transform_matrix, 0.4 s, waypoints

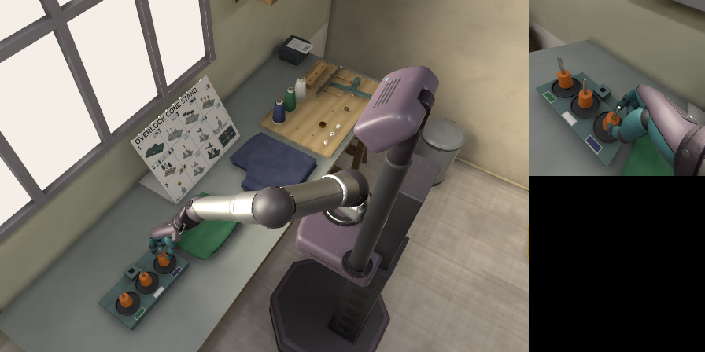R 496 403 90, -10 36 -93, 95 32 2, 14, tips 16 26 124, 16 64 126, 6 45 63, -10 43 56, -22 42 51. Base. Camera -130 773 1363, 33 -51 -79, -84 -54 1
matrix: -0.303 0.948 -0.098 0.496 0.879 0.318 0.355 0.403 0.368 0.021 -0.930 0.090; gripper: 0.014; thumb: 0.016 0.026 0.124; index: 0.016 0.064 0.126; middle: 0.006 0.045 0.063; ring: -0.010 0.043 0.056; little: -0.022 0.042 0.051
base: 0.000 0.000 0.000

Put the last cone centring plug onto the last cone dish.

matrix: -0.302 0.948 -0.100 0.496 0.881 0.318 0.352 0.403 0.365 0.018 -0.931 0.088; gripper: 0.096; thumb: 0.015 -0.012 0.123; index: 0.023 0.105 0.125; middle: 0.005 0.101 0.126; ring: -0.010 0.040 0.064; little: -0.021 0.039 0.056
